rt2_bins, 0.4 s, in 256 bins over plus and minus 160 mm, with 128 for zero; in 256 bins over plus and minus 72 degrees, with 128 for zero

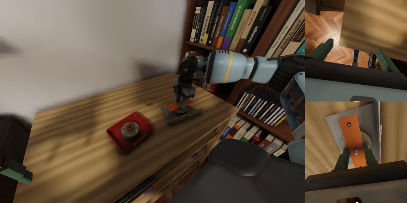R 499 -431 54, 1 0 -100, -98 19 -1, 36. L 441 193 159, 0 0 -100, 0 -100 0, 110. Base. Head -35 40. Camera 213 -49 443, 63 -44 -64, -57 -82 0

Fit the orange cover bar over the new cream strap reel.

0 128 128 126 128 128 128 135 128 128 128 128 128 128 0 128 128 128 128 128
